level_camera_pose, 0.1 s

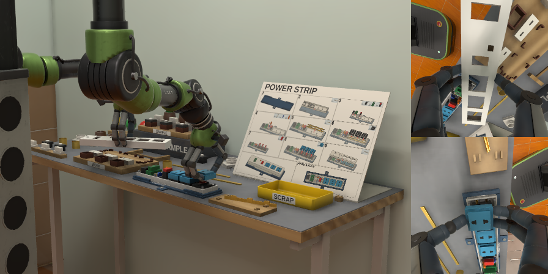R 0 402 1556, 0 100 0, -72 0 -69, 37, tips 0 -27 129, 12 27 130, -12 27 130. L -238 337 1767, 0 100 -1, 25 1 97, 51, tips 0 33 145, 12 -36 146, -12 -36 146. Base. Camera 444, 0 18 98, 100 0 0
R500600639500600500428500431037t500500500i500500500m500500500 L440584692500600499525501597051t500500500i500500500m500500500 B500500500

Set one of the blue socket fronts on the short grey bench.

R510600639500600500417500445022t500505498i500495498m500496499 L440584692500600499525501597037t500466487i500529492m500529492
